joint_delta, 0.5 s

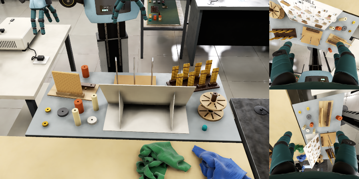R joints -2 124 24 106 -50 92 51, 401 -329 1262, 8 6 -99, -91 41 -5, 112, tips 19 -66 131, 19 66 131, -19 66 131, -19 -66 131. L joints 136 7 -113 64 -43 98 -39, 474 24 1295, 0 0 -100, 0 -100 0, 112, tips 19 66 131, 19 -66 131, -19 -66 131, -19 66 131. Torso joints 773. Base. Camera 1461 -152 1754, -74 15 -65, 20 98 -1

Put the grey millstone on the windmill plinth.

R820358149460449510456500t500500500i500500500 L499500500498500501498500 B500500500
